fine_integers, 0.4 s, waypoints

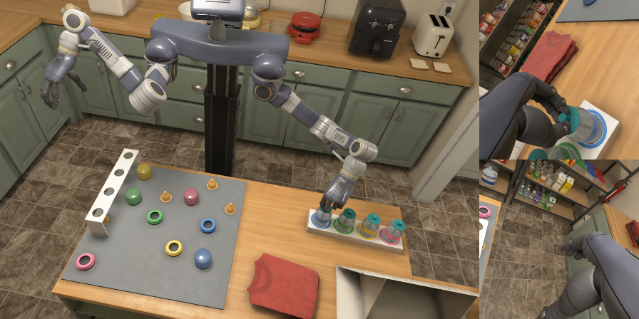R 400 -414 405, 0 0 -100, 91 -42 0, 96, tips 15 -12 123, 21 106 124, 4 106 125, -13 107 122, -28 104 102. L 448 499 135, 0 2 -100, -86 51 1, 4, tips 16 -36 124, 24 -56 125, 6 -53 125, -10 -42 56, -22 -42 51. Base. Camera 1206 244 1113, -68 -7 -73, -17 98 7
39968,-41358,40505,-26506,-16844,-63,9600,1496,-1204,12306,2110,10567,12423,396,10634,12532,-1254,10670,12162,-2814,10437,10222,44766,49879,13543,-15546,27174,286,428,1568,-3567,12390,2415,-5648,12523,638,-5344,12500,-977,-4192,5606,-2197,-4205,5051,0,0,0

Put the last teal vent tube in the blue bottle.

39983,-41383,40489,-26493,-16837,-71,9600,1492,-1200,12307,2112,10562,12425,393,10631,12533,-1256,10666,12164,-2815,10434,10224,44770,49895,13510,-15544,27182,298,358,1616,-3502,12397,2419,-5696,12521,642,-5397,12502,-1003,-4121,5643,-2091,-4036,5185,-2,-7,1
